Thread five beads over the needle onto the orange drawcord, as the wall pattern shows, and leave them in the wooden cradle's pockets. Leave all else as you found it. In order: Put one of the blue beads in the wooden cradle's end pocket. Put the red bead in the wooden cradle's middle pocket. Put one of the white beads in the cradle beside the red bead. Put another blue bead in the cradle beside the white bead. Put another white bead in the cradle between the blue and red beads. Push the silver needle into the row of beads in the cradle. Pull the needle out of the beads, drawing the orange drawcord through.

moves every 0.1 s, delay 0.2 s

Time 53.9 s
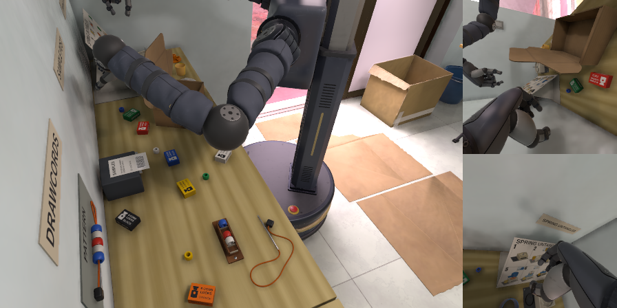C543 R411582506500600500402500521021t515522624i515572625m506544575r490540566l479539559e475564565 L410613445432571520471500404021t515478624i515428626m507456574r490460566l478461559e496596371

L494536535500512500500
L494538534500512500500
L494539532500512500500
L494539530500511500500e481522522
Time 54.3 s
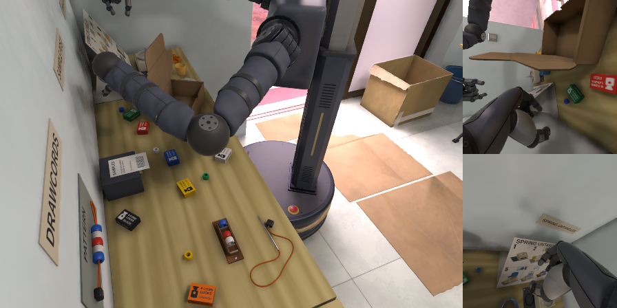C543 R411582506500600500402500521021t515522624i515572625m506544575r490540566l479539559e475564565 L408627458436571530457500410021t515478624i515428626m507456574r490460566l478461559e488604377

L494537527500511500500e484519521
L496532520500509501500
L498525513500506500500
L499515506500503500500
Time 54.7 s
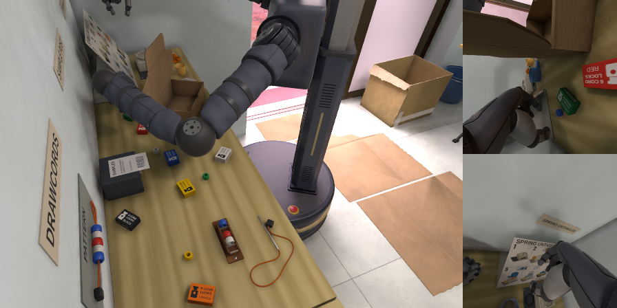C543 R411582506500600500402500521021t515522624i515572625m506544575r490540566l479539559e475564565 L405643471442571541443500418021t515478624i515428626m507456574r490460566l478461559e480614386

L500506502500502500500
L500502500
hold
hold
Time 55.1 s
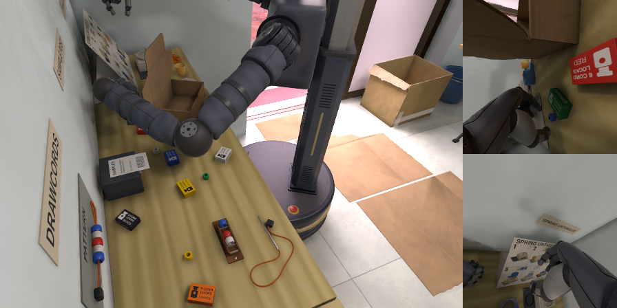C543 R411582506500600500402500521021t515522624i515572625m506544575r490540566l479539559e475564565 L405649474444571543439500421021t515478624i515428626m507456574r490460566l478461559e478618390

hold
L501503500t500496500i500506500
L501508499
L501511499t500496500i500506499
L501510500t500496500i500506499
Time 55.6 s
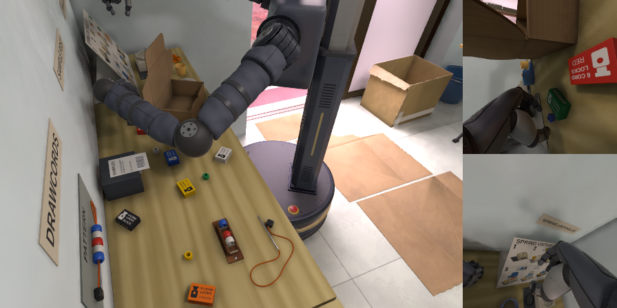C543 R411582506500600500402500521021t515522624i515572625m506544575r490540566l479539559e475564565 L405650474444571543439500421018t515477624i515431626m507456574r490460566l478461559e478619390

L500507500i500505500
L500504500t500497500
Lt500496500i500503500
Lt500496500i500505500
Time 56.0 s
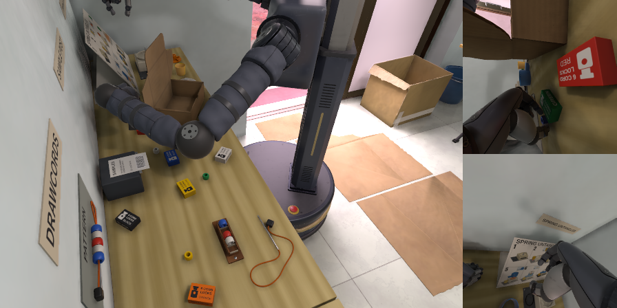C543 R411582506500600500402500521021t515522624i515572625m506544575r490540566l479539559e475564565 L405654473444571543439500421010t515472624i516438625m507456574r490460566l478461559e479620391

L500500500t500496500
Lt499500500i500501500
Lt500495499i501504498m500500499r500500499
Lt501492498i501507497m500500497r500500497l501500497
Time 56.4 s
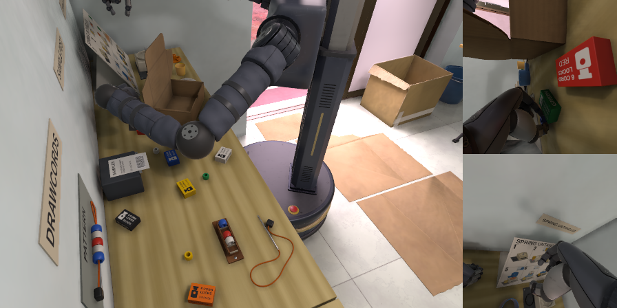C543 R411582506500600500402500521021t515522624i515572625m506544575r490540566l479539559e475564565 L405654473444571543439500421006t515470625i515440626m507456574r490460566l478461559e479620391

hold
L500498500t501491498i501507498m500500497r500500497
L500495500m500500497r500500497l501499497
L501486499500499500500i501508498m500500497
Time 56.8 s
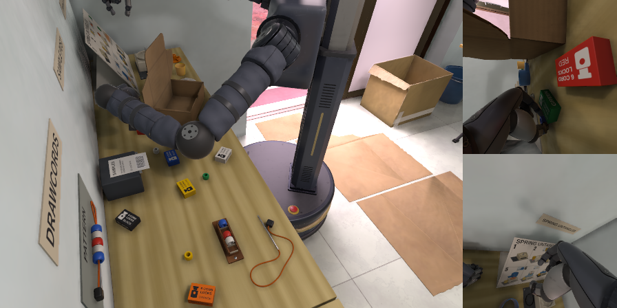C543 R411582506500600500402500521021t515522624i515572625m506544575r490540566l479539559e475564565 L405654473444571543439500421005t515469624i516441625m507456571r490460563l479461557e479620391

L501476496500498500500m500500497r500500497
L502465490500496500500m500500497r500499497l500500498
L504458483500494500500t501491497m500500497l500500498
L506455478500492500500i501509497m500500497r500499497l500500498e512475479
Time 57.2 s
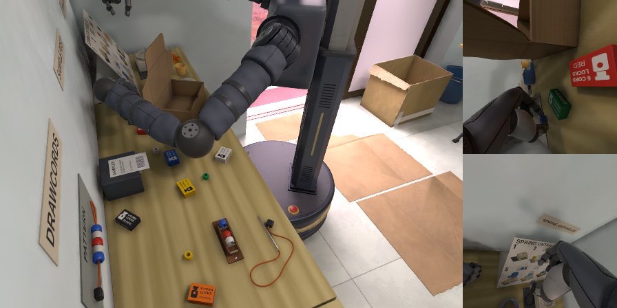C543 R411582506500600500402500521021t515522624i515572625m506544575r490540566l479539559e475564565 L406647472443571542440500420004t515468624i516441625m507456568r490460560l479460554e479618389

L506453475500490500500m500500497l500499498e515474478
L506454473500490500500m500500497r500499498e516474480
L506455473500490500500m500499498
L506457473500489500500r499499499l500499500
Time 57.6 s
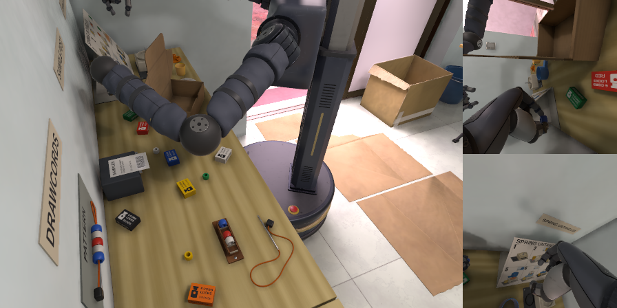C543 R411582506500600500402500521021t515522624i515572625m506544575r490540566l479539559e475564565 L408625460438571533453500412004t515468624i516441625m507456564r490459557l479459551e485606379

L506460474500490500500t501490498i501510497r499498499
L505467478500492500500t501490497l500499500
L504476484500494500500
L502486491
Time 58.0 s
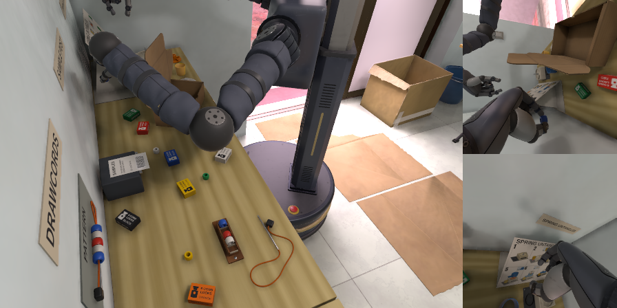C543 R411582506500600500402500521021t515522624i515572625m506544575r490540566l479539559e475564565 L410609450434571525465500406005t515468624i516441625m507455563r490457556l478458551e490599374

L501493496500498500500
hold
hold
hold
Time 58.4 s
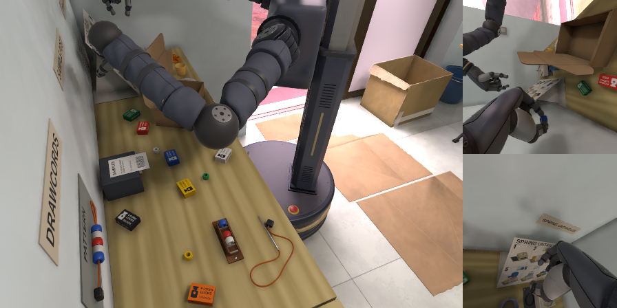C543 R411582506500600500402500521021t515522624i515572625m506544575r490540566l479539559e475564565 L411604446433571521470500405004t515468624i516441626m507455563r490457556l478458551e493596372

B499500504
B495500514
B490500528
R502499497 L502499497 B485500540
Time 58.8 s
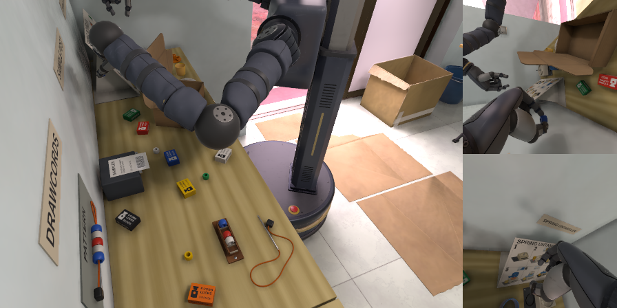C543 R412583503500600500402500519021t515522624i515572625m506544575r490540566l479539559e475564563 L412604443432571520472500404004t515468624i516441626m507455563r490457556l478458551e497596371

B481499549
R501499499 B478499557
R501499499 L501499500 B476499562
B474499565
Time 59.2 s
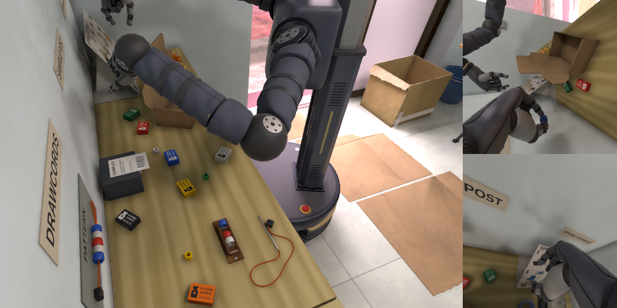C543 R419582481500600500400500505021t515522624i515572625m506544575r490540566l479539559e473564552 L428604422430571510485500401004t515468624i516441626m507455563r490457556l478458551e517596364

B475499566
L501499500 B476499563
B479499557
B483500547
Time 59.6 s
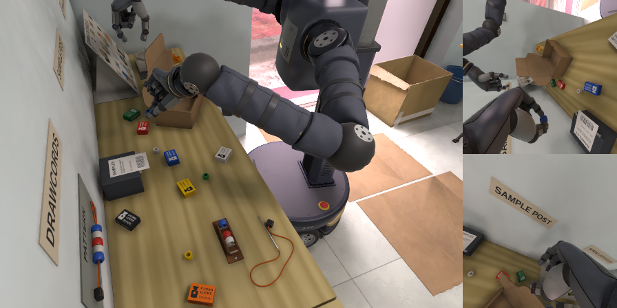C543 R437582451500600500401500484021t515522624i515572625m506544575r490540566l479539559e475564532 L458604395429571496506500400004t515468624i516441626m507455563r490457556l478458551e556596357

R499500502 L499500501 B487500535
L498501502 B492500524
hold
R498501502 L497500501
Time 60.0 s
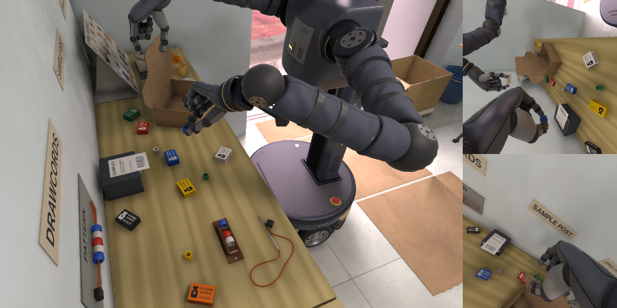C543 R452582434500600500404500471021t515522624i515572625m506544575r490540566l479539559e479564517 L480604381431571486520500402004t515468624i516441626m507455563r490457556l478458551e588596357

L497501501
hold
hold
hold
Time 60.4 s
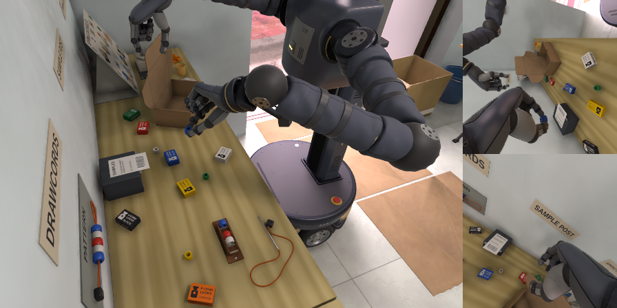C543 R451583434500600500404500471021t515522624i515572625m506544575r490540566l479539559e479564517 L479604382431571486520500402004t515468624i516441626m507455563r490457556l478458551e587596357

R500500500
hold
hold
hold
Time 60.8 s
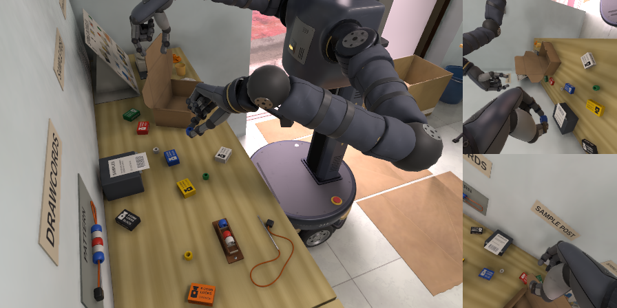C543 R451582434500600500404500471021t515522624i515572625m506544575r490540566l479539559e479564516 L480604381431571486520500402004t515468624i516441626m507455563r490457556l478458551e588596357

L501501499501499499500
L502503496503497498500
L503505493506494497500
L504507490508491496500
L505509487510489495500
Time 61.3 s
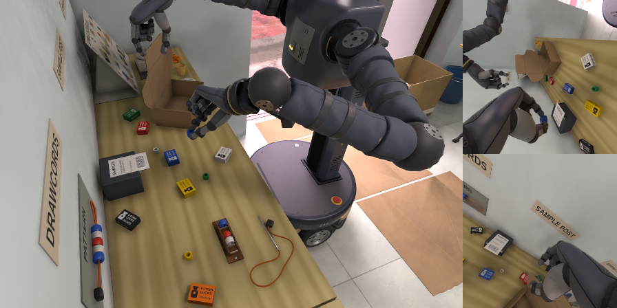C543 R451582434500600500404500470021t515522624i515572625m506544575r490540566l479539559e479564516 L481605380433573486523502403004t515468624i516441626m507455563r490457556l478458551e589596357

L506510486512488494500
L507510484512488494500
L507510484512488494500
L507510484512487493500
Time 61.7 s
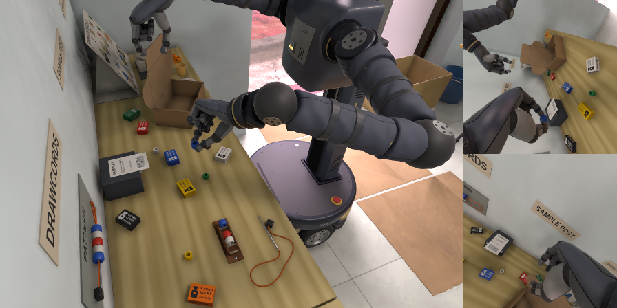C543 R452582434500600500404500470021t515522624i515572625m506544575r490540566l479539559e479564516 L484610373442581488542516410004t515468624i516441626m507455563r490457556l478458551e594594357

L507511484512487493500
L507510484512488494500
L507510484512488494500
L506510484512487493500
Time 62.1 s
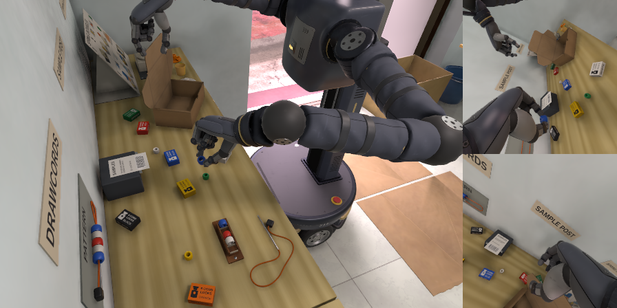C543 R452582434500600500404500471021t515522624i515572625m506544575r490540566l479539559e479564516 L487615367453588493559526424004t515468624i516441626m507455563r490457556l478458551e599592357

L506511484512487493500
L507511484512488494500
L507511484512488494500
L507511484512488493500
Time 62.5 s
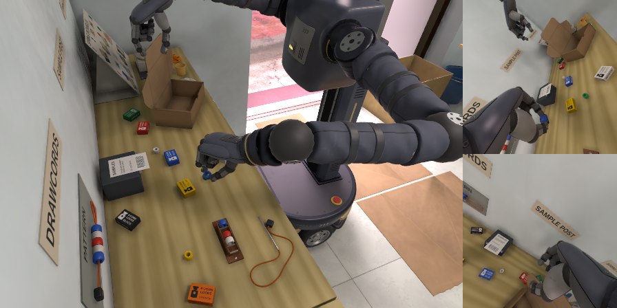C543 R451582434500600500404500471021t515522624i515572625m506544575r490540566l479539559e479564516 L490619361461592501573531440004t515468624i516441626m507455563r490457556l478458551e600591358

L507512484512487493500
L507512484511487494500
L506512485512488494500
L506512484512488493500
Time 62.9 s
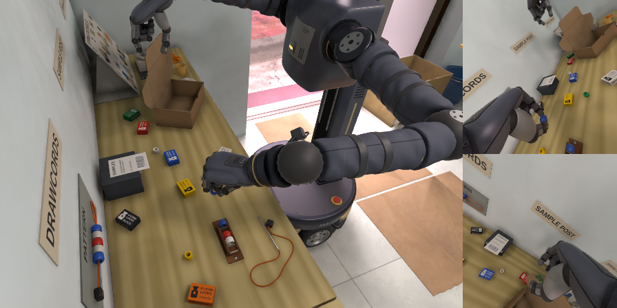C543 R451582434500600500404500471021t515522624i515572625m506544575r490540566l479539559e479564516 L493624354470595511586532461004t515468624i516441626m507455563r490457556l478458551e602589358

L506513485512487493500
L507513485511487494500
L507513485511488494500
L507513485512488493500t502491498i502511496
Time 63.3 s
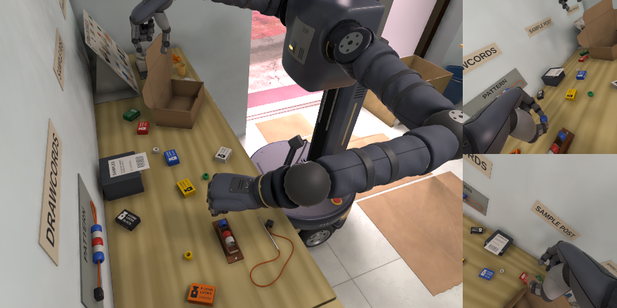C543 R451582434500600500404500471021t515522624i515572625m506544575r490540566l479539559e479564516 L496630347476594525595528486004t515468624i516441626m507455563r490457556l478458551e603589358

L506514485512487493500
L506514485512487494500
L507515486512488494500
L507516486512488493500
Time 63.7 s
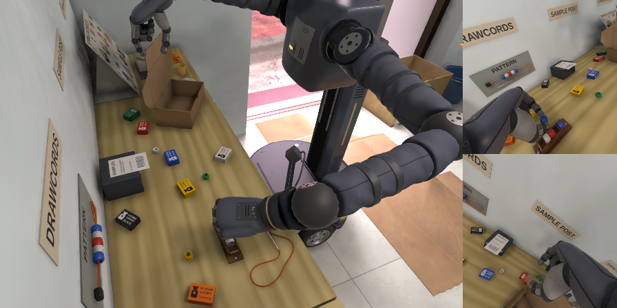C543 R451582434500600500404500471021t515522624i515572625m506544575r490540566l479539559e479564516 L499635341479591536598520506005t516469624i516442625m507455563r490457556l478458551e603590358

L505515487511488493500
L505515489511489494500
L504513492509490495500
L502510495506493497500
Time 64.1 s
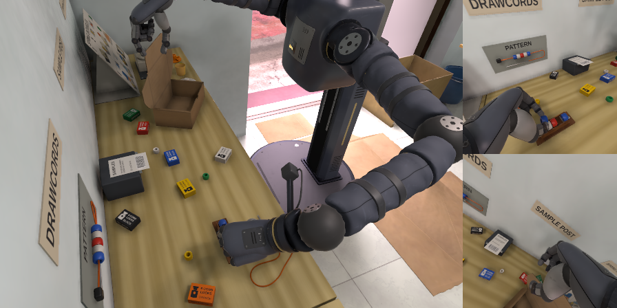C543 R452582434500600500404500471021t515522624i515572625m506544575r490540566l479539559e479564516 L501642336481586548596507526005t516469624i516442625m507455563r490457556l478458551e601592358

L501506498503496498500
L501503500502498499500
hold
hold
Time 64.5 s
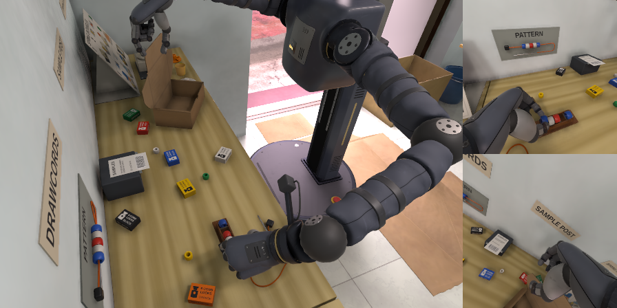C543 R452582434500600500404500471021t515522624i515572625m506544575r490540566l479539559e479564516 L502645334480582553594500535005t516469624i516442625m507455563r490457556l478458551e600594358

hold
L499503501
L499506501t500489497i501509497
L499508501
L500507500
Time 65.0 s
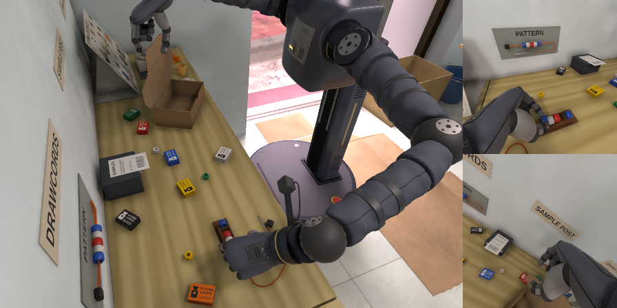C543 R452582434500600500404500471021t515522624i515572625m506544575r490540566l479539559e479564516 L502647334479582554593500536005t516469624i516442625m507455563r490457556l478458551e600594358

L500505500
L500503501
hold
L500501501
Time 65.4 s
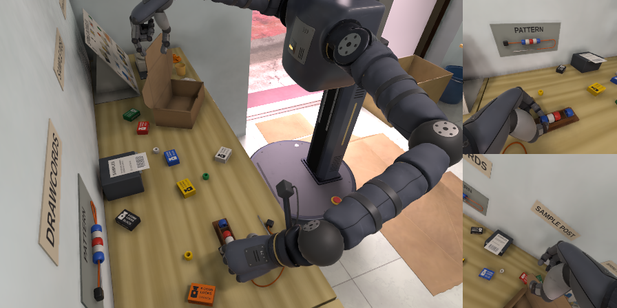C543 R452582434500600500404500471021t515522624i515572625m506544575r490540566l479539559e479564516 L502649334479582554593500536005t515469624i516442625m507455563r490457556l478458551e600595358

hold
hold
Lt501492498i501507498
Lt500497499i500502499
Lt500501500i500499500
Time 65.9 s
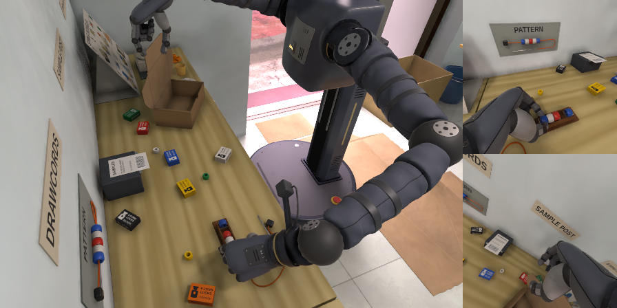C543 R452582434500600500404500471021t515522624i515572625m506544575r490540566l479539559e479564516 L502649335479582554593500536005t515468624i516442625m507455563r490457556l478458551e600595358

Lt500502500i500498500
Lt500503500i499496500
Lt500504500i499495500
Lt500509500i499487500m500502503r500502504l501502503
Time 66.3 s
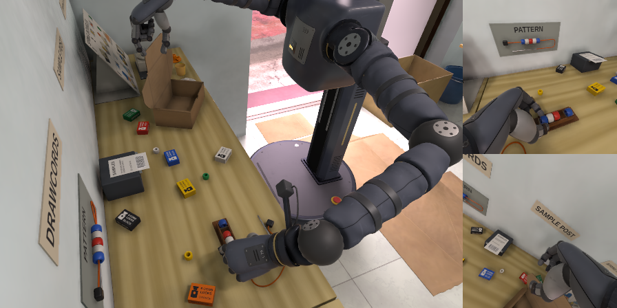C543 R452582434500600500404500471021t515522624i515572625m506544575r490540566l479539559e479564516 L502649335479582554593500536008t515471625i516441625m507455563r490457556l478458551e600595358

Lt500507500m500501503l500501503
Lt500504500i500493500m499501508r500502507l500501504
Lm499501507r500500504l500501502
Lm499500506r500500504l501502504
